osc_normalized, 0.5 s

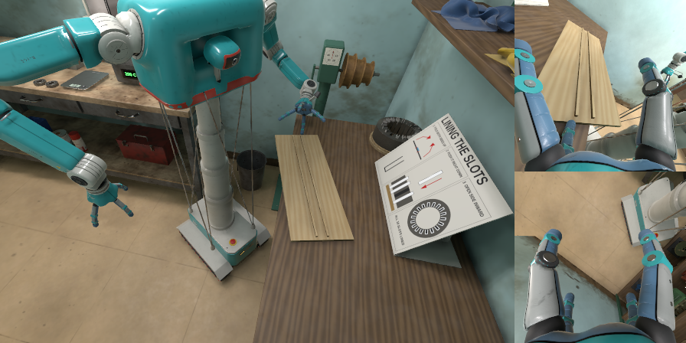R 102 -485 918, -25 2 -97, 87 45 -21, 126, tips 0 -73 123, 72 0 123, 0 72 123, -72 0 123. L 266 300 982, 50 -83 -26, -4 -32 95, 126, tips 0 72 123, 98 0 107, 0 -69 124, -98 0 106. Base. Camera 793 -501 1605, -49 51 -71, 69 72 3

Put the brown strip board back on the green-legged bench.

[0.000, 0.000, 0.000, 0.000, 0.000, 0.000, -1.00, 0.000, 0.000, 0.000, 0.000, 0.000, 0.000, 0.000, 0.000, 0.000, 0.000, 0.000, 0.000, 0.082, 0.000, -0.002, 0.005, -0.014, -0.014, -1.00, 0.000, 0.000, 0.000, 0.000, 0.000, 0.000, 0.000, -0.031, -0.010, 0.000, 0.000, 0.000, 0.000, 0.000, 0.000]
